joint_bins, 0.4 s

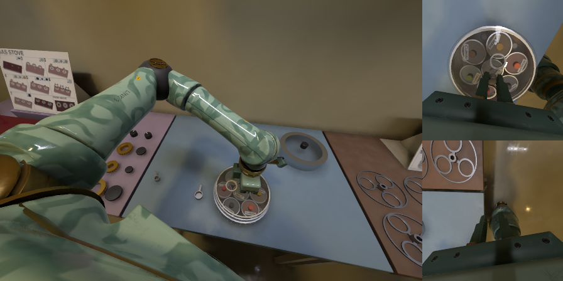R joints 117 88 -112 125 -124 107 -122, 345 -402 182, -1 0 -100, -82 -57 1, 25. L joints 98 21 -110 115 108 -85 53, 368 53 93, 0 1 -100, -92 -39 -1, 17. Torso joints 356. Base. Camera 128 40 552, 59 34 -73, 50 -87 0

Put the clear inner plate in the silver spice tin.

128 128 128 128 128 128 128 57 124 127 126 126 124 129 123 0 128 128 128 128
